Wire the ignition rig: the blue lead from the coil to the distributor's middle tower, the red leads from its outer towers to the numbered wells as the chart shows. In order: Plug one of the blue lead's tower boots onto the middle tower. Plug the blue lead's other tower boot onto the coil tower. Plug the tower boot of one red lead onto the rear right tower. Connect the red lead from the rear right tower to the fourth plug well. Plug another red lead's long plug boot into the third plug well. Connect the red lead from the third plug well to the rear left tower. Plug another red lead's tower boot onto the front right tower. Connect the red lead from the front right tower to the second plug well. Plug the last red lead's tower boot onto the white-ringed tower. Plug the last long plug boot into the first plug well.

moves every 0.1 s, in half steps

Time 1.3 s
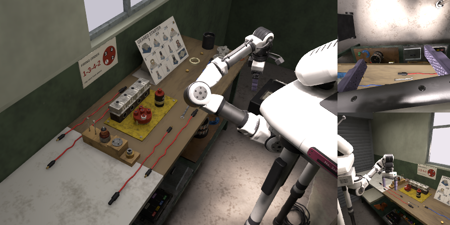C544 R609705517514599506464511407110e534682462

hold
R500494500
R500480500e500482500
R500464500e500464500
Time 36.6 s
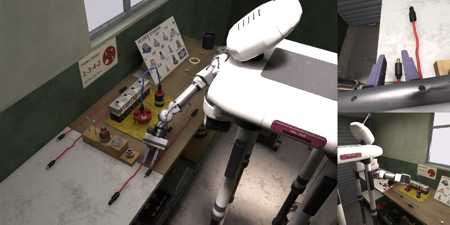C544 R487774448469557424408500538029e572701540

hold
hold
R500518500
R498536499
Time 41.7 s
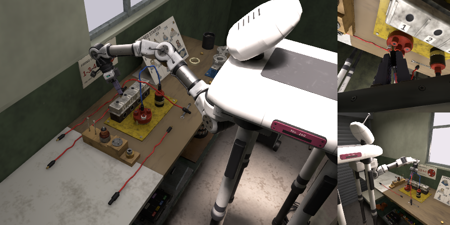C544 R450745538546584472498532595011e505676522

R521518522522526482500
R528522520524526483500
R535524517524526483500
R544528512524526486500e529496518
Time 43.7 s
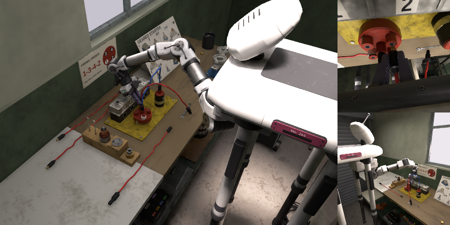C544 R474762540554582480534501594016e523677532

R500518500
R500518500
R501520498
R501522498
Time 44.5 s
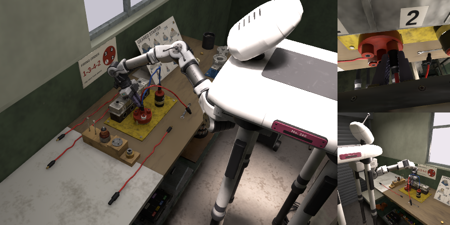C544 R474767539554582480534500594017e521680532

R504522498
R503512500
R503502500
R501500498
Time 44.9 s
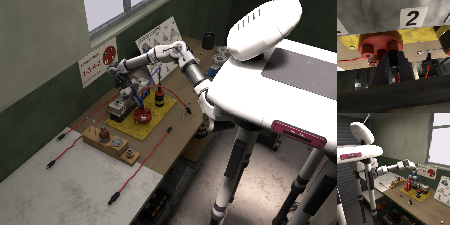C544 R474767540554582480534501594017e522680532

R501496498
hold
hold
R501496498500500500510
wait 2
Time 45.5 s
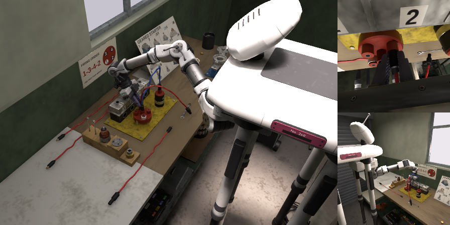C544 R474767539553582480534501594017e522680532

hold
R500498500
hold
R493490502
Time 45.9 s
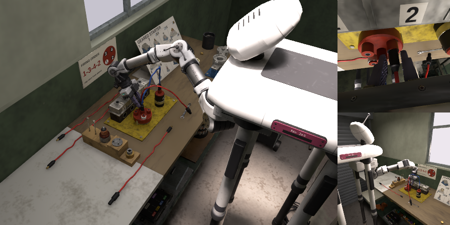C544 R474766539553582480534501594027e522679532

R482472506
R468452518
R460436532
R465436551503504500520
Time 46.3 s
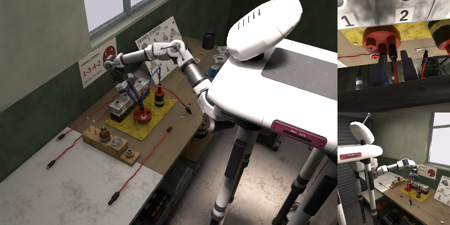C544 R469759542553582480534501594027e518678530

R479446575507512501500
R498462596515522504500
R518470603521532506500
R534474596523542506500
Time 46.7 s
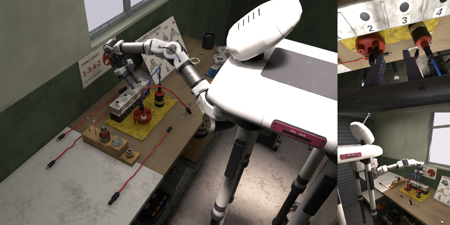C544 R466749558549585480545495589035e515680529

R551474584525548507500
R563476568527552508500
R572476554525554510500e593464525
R576482542524556509500e601466521
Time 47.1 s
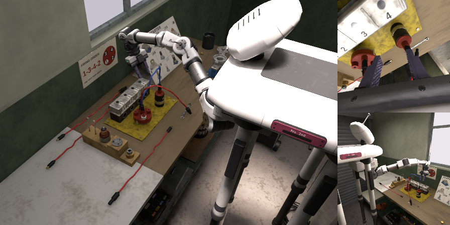C544 R478743576536591480577483562047e528675533

R580490538521556509500e608476519
R583498530518558509500e610478513
R585504524517558511500e615488510
R586510517515558510500e619500505
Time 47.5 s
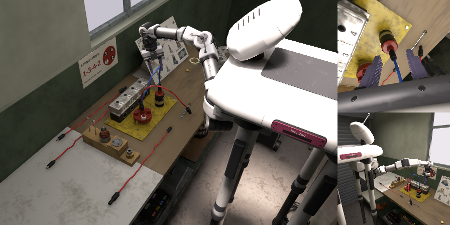C544 R496742583522596481596483523047e551670536

R585514509513558510500e619504498
R583516495510560510500e621506489
R580518479507560511500e624506479
R577522464506560512500e626510470
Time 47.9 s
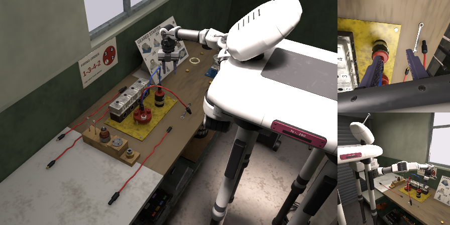C544 R513745582507598483597490480047e577671534

R575524450504560511500e626510460
R574526439501558511500e619506449
R570528431500554510500
R568532424497550510500e602506436
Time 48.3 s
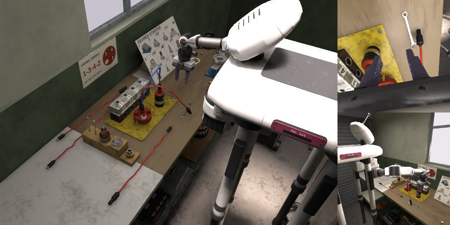C544 R529750570493599486581498442047e602672524

R565538421495548509500e603524431
R557546428495540509500e585528437
R543552440495532506500e560522450
R526552454496522505500
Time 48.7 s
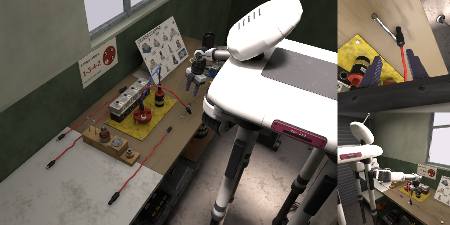C544 R540759556482598487561500420047e620676511

R512548472
R503534487
R499518494
hold
